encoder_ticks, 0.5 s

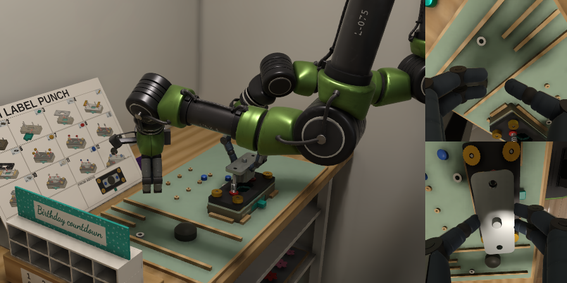R joints -39 -7 106 -26 -67 -137, 415 -12 121, 1 0 -100, -100 0 -1, 38, tips 0 -27 144, 12 28 146, -12 28 146. L joints 6 3 94 33 -74 121, 525 208 111, 0 1 -100, 64 -77 -1, 20, tips 0 19 129, 12 -18 130, -12 -18 131. Torso joints 786. Base. Camera -111 1019 630, 48 -80 -37, -85 -52 2
1608,1965,3251,1750,1284,484,38,0,-27,144,12,28,146,-12,28,146,2113,2080,3112,2427,1204,3424,20,0,19,129,12,-18,130,-12,-18,131,786,0,0,2048

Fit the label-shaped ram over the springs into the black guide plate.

1615,1975,3228,1764,1285,478,23,0,-2,135,12,6,140,-12,6,140,2113,2079,3112,2427,1204,3424,20,0,19,129,12,-18,131,-12,-18,130,786,0,0,2048
